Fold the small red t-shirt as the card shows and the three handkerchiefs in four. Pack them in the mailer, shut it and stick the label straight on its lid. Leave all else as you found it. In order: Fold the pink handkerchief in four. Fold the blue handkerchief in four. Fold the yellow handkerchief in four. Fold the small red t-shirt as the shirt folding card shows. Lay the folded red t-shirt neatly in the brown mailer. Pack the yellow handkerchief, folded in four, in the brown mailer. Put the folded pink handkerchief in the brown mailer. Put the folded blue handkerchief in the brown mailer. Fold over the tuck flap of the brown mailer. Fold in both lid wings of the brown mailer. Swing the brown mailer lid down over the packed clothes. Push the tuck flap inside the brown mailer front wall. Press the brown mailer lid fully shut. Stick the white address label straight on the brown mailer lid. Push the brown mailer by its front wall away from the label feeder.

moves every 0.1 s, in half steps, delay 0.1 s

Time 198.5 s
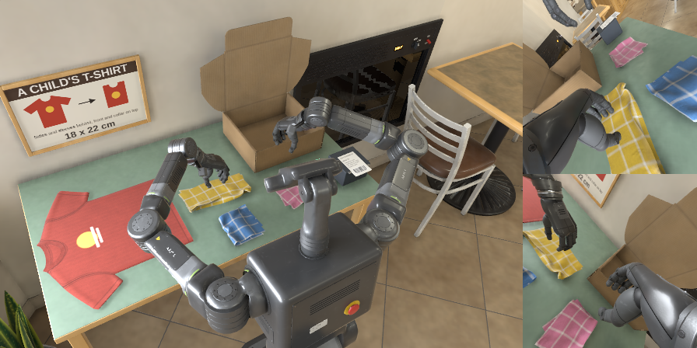C545 R529739521500600500428500570043t515518624i521576625m504576625r487576622l472578609e621713493 L470776508500600500415500448038t514480625i521426626m504426626r487426622l472424610e435737422

L504540502
L502532499e504510502
L500520497
hold
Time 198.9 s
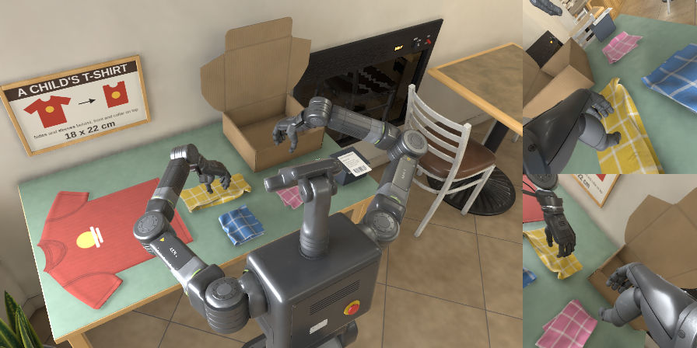C545 R529739521500600500428500570043t515518624i521576625m504576625r487576622l472578609e621713493 L471785508500600500414500449038t514480625i521426626m504426626r487426622l472424610e436739423

L500498497
R500498497
hold
L500500497
L500502497
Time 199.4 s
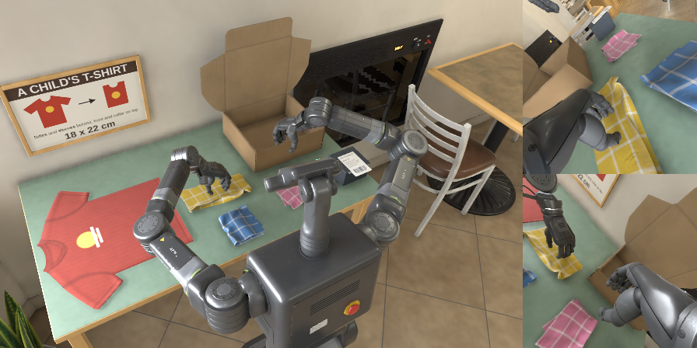C545 R529739521500600500428500570043t515518624i521576625m504576625r487576622l472578609e622713493 L471785508500600500414500449038t514480625i521426626m504426626r487426622l472424610e436740423

L499504498
L499504498
L500504497
hold
L497504497
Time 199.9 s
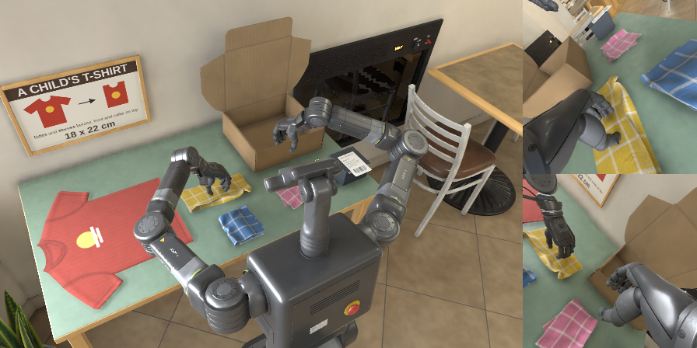C545 R529739521500600500428500570043t515518624i521576625m504576625r487576622l472578609e622713493 L471786508500600500414500449038t514480625i521427626m504427625r487426622l472424610e436740423

Lt501500500
hold
Li500500499m500500499
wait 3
Lt500496500i500502501m500503501r500504500l500503500
Lt500495500i500503501m500504501r500505500
Li500504501r500505500l500504500
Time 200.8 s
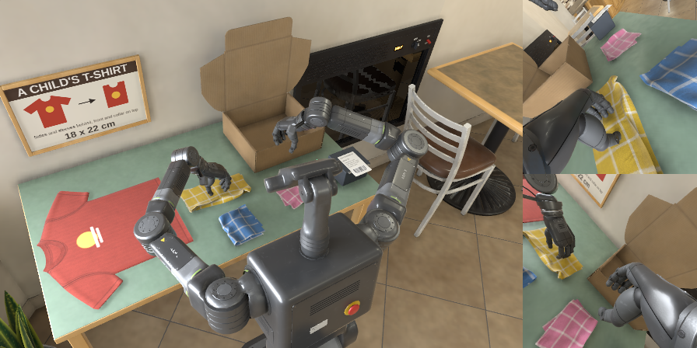C545 R529739521500600500428500570043t515518624i521576625m504576625r487576622l472578609e621713493 L471786508500600500414500449034t515477625i521428625m504429625r487429622l472426610e436740423

Lt500495500i500505500m500505500r500505500l500504500
Lt500495500i500506500m500505500r500505500l500504500
Li500507500m500505500r500505500l500505500
Lt500495500i500506500m500505500r500505500l500506500
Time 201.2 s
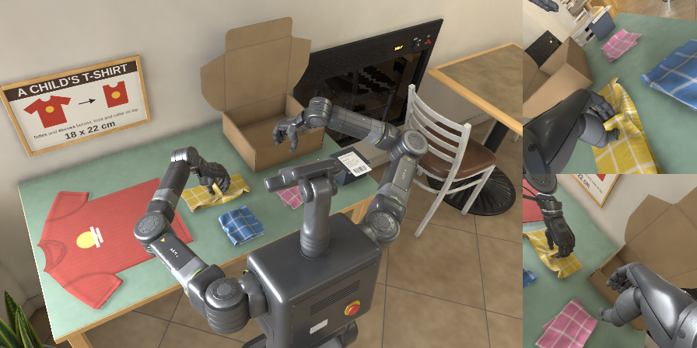C545 R529739521500600500428500570043t515518624i521576625m504576625r487576622l472578609e621713493 L471786509500600500414501449022t515472625i521434626m504434625r487435622l472431610e436740423

Lt500496500i500506500m500505500r500505500l500506500
Lt500496500i500507500m500505500r500506500l501506500
Lt500495500i500506500m500505500r500506500l501506500
Lt500495500i500507500m500506500r500506500l500506500
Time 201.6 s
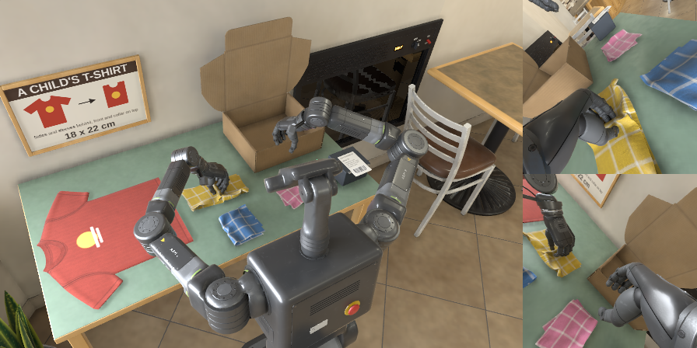C545 R529739521500600500428500570043t515518624i521576625m504576625r487576622l472578609e621713493 L471786508501600500414501449011t515467625i521441626m504441626r487442622l473439610e436740423

Lt500495500i500507500m500506500r500506500l500506500
Lt500494500i500507500m500506500r500506500l500506499
Lt500494499i500508498m500506499r500506500l500506499
Lt500495499i500507498m500504499r500505500l500506500
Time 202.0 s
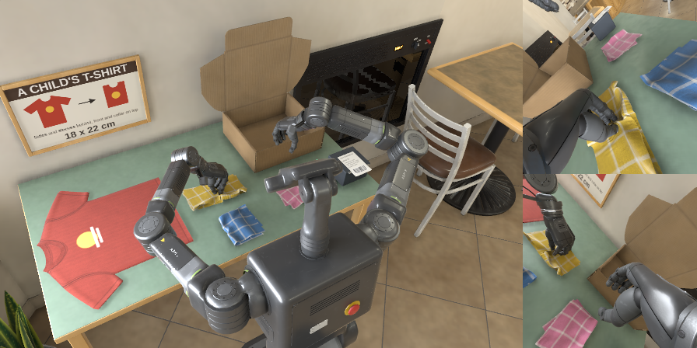C545 R529739521500600500428500570043t515518624i521576625m504576625r487576622l472578609e621713493 L471786508500600500414501449003t514465626i521448626m504446626r487450622l472447609e436740423

Lt501490497i500506498
Lt502485495i499507497m500503498
Lt503480493i499510496m500505497
hold
L500502497t503482494m501504498
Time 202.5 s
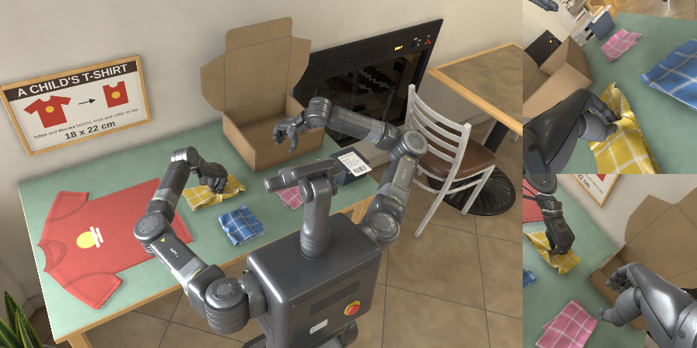C545 R529739521500600500428500570043t515518624i521576625m504576625r487576622l472578609e621713493 L471786508500600500414500449000t514463625i522449626m504448625r487453622l472451609e436740423

hold
L499504496
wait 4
L500488497
L502478496
L504468499
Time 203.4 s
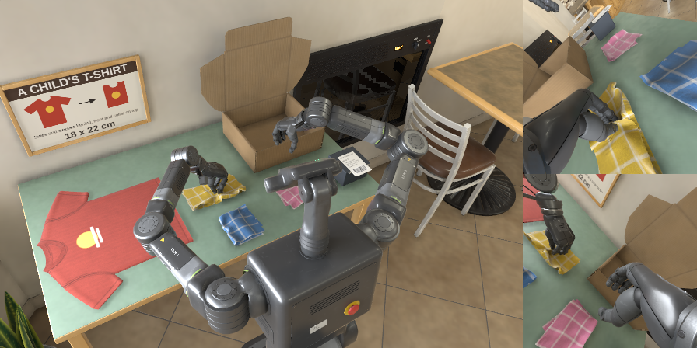C545 R529739521500600500428500570043t515518624i521576625m504576625r487576622l472578609e621713493 L471784508500600500414500449000t514462625i522449626m504447625r487453622l472451609e436739423

L504462499m500505498
L508456501
L510452502
L514452504
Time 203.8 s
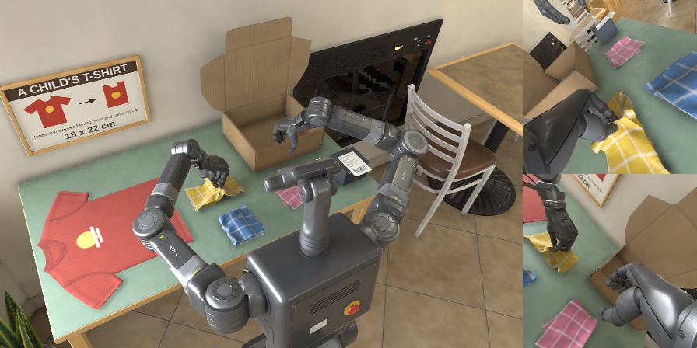C545 R529739521500600500428500570043t515518624i521576625m504576625r487576622l472578609e622713493 L473776509500600500414500449000t514462625i522449626m504448625r487453622l472451609e437735424

L517450507502500499500
L521450509
L526450512502500496500
L530452513e521472519
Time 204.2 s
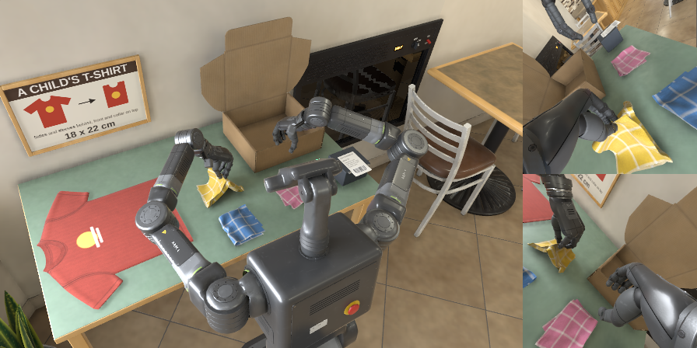C545 R529739521500600500428500570043t515518624i521576625m504576625r487576622l472578609e622713493 L477765512501600501414502449000t514462625i522449626m504448625r487453622l472451609e439730427

L530458513503500497500e521472519
L532464515503500497500
L532472512502500496500
L532476512502500496500
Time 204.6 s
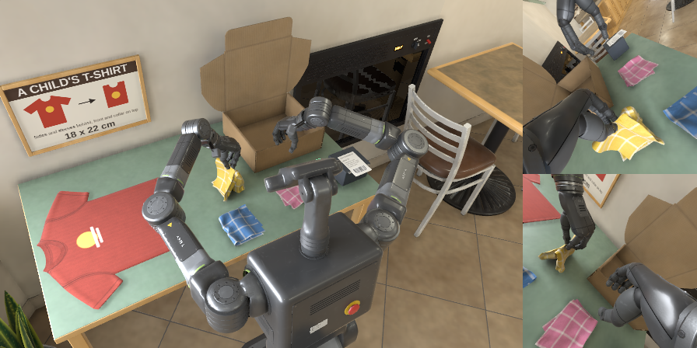C545 R529739521500600500428500570043t515518624i521576625m504576625r487576622l472578609e622713493 L484758515504600502414504449000t514462625i522449626m504448625r487453622l472451609e444726431

L530480513
L526484512503500497500
L523488509
L512492505
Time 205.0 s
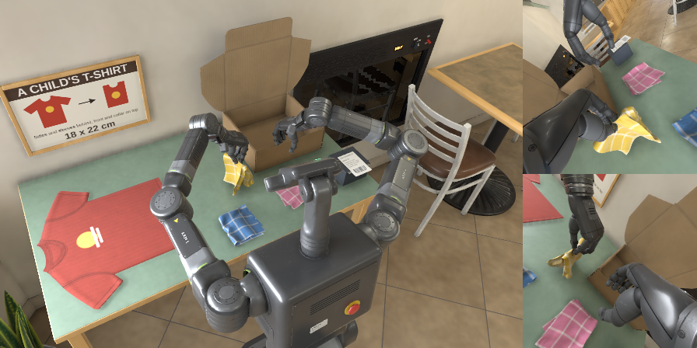C545 R529739521500600500428500570043t515518624i521576625m504576625r487576622l472578609e621713493 L490755518505600503414506449000t514462625i522448626m504448625r487453622l472451609e448724433

hold
hold
L499498496
hold
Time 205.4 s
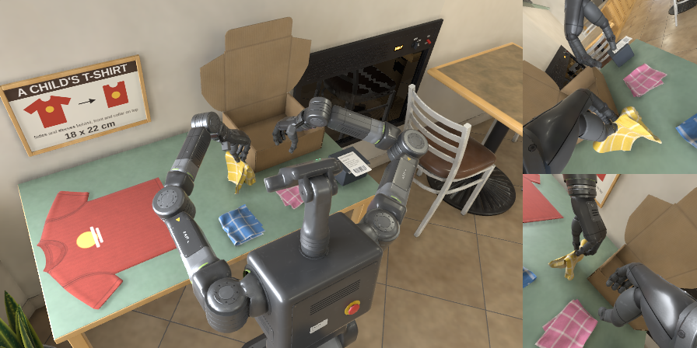C545 R529739521500600500428500570043t515518624i521576625m504576625r487576622l472578609e621713493 L491755519505600503414506449000t514462625i522448626m504448625r487453622l472451609e449724434

hold
hold
hold
hold
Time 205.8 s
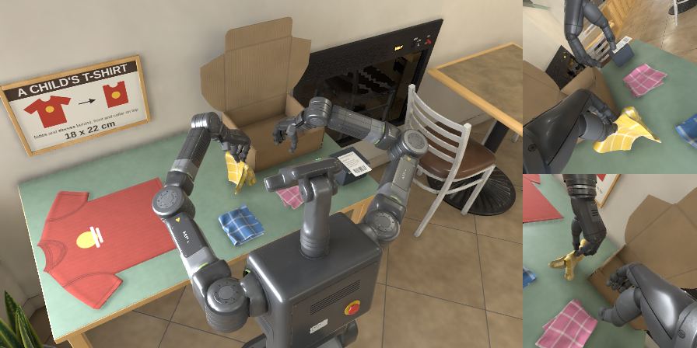C545 R529739521500600500428500570043t515518624i521576625m504576625r487576622l472578609e621713493 L491755519505600503414506449000t514462625i522448626m504448625r487453622l472451609e449724434

hold
hold
hold
hold
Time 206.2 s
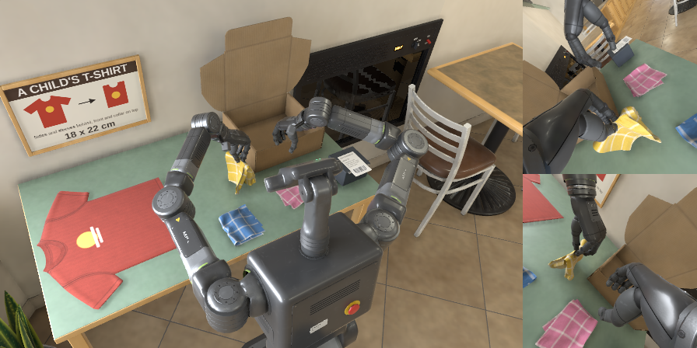C545 R529739521500600500428500570043t515518624i521576625m504576625r487576622l472578609e621713493 L491755519505600503414506449000t514462625i522448626m504448625r487453622l472451609e449724434

L499500496503500495500
L496502495505500490500
L493506495506500489500
L495510494508500488500
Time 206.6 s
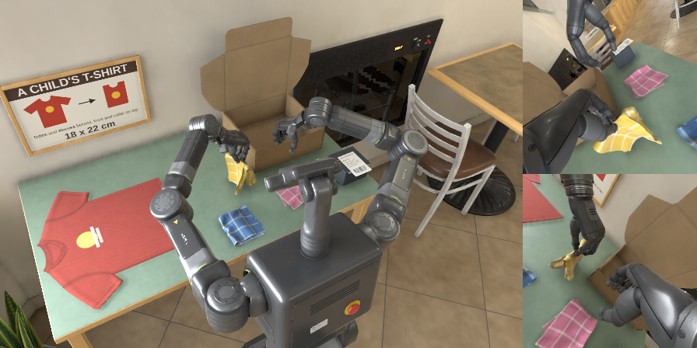C545 R529739521500600500428500570043t515518624i521576625m504576625r487576622l472578609e621713493 L491756518511599506414512450000t514462625i522448626m504448625r487453622l472451609e447727432

L492512494510500484500
L489514491511500482500
L486514491510500481500
L485516489510500481500
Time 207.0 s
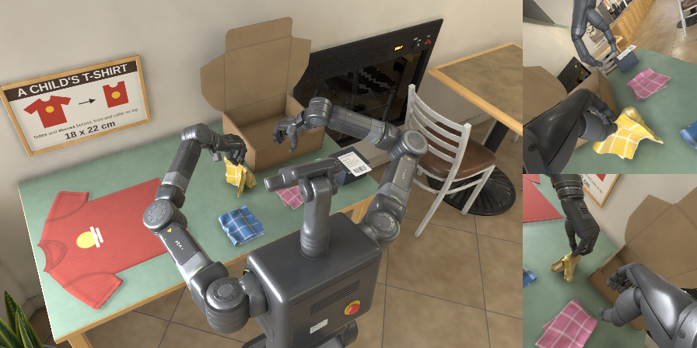C545 R529739521500600500428500570043t515518624i521576625m504576625r487576622l472578609e621713493 L489759518523596513417527451000t514462625i522448626m504448625r487453622l472451609e442735428

L478518484511500480500e472540471
L472522480513500481500e470544465
L465524478513500481500
L462522475511500480500
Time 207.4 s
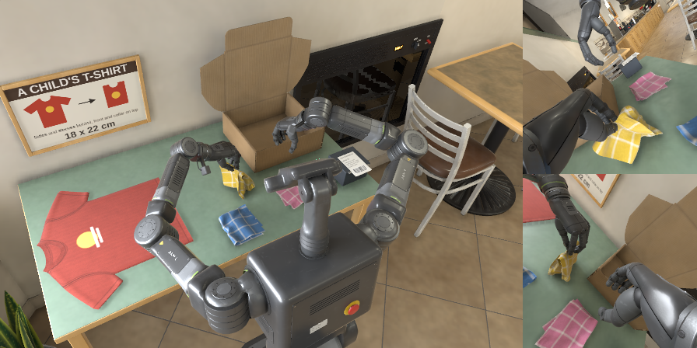C545 R529739521500600500428500570043t515518624i521576625m504576625r487576622l472578609e621713493 L484763515536591522422542454000t514462625i522448626m504448625r487453622l472451609e436745421

L461524473510500484500
L462522475506500489500
L465520478503500492500
L466518479503500495500
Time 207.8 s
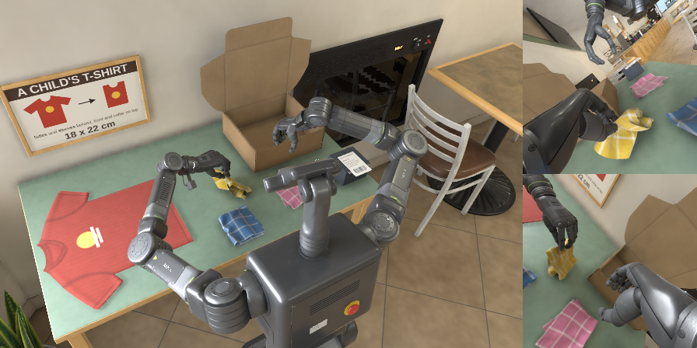C545 R529739521500600500428500570043t515518624i521576625m504576625r487576622l472578609e622713493 L476768510545585527427552457000t514462625i522448626m504448625r487453622l472451609e432753414

L470516481502500496500
L476512481502500496500
L484508488
hold
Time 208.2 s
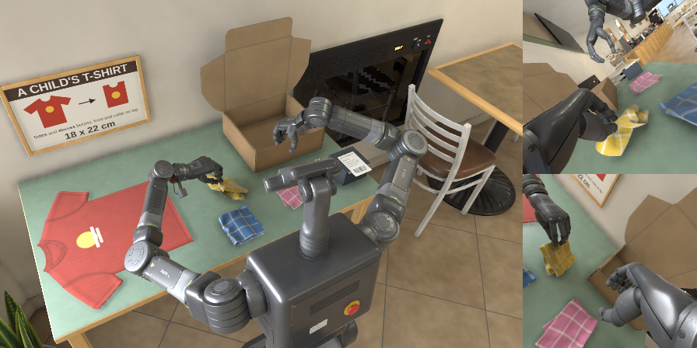C545 R529739521500600500428500570043t515518624i521576625m504576625r487576622l472578609e622713493 L471771507547584528428555457000t514462625i522448626m504448625r487453622l472451609e431756410

hold
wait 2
L496502495498500501500
L491508492500500503500
L485514489498500504500
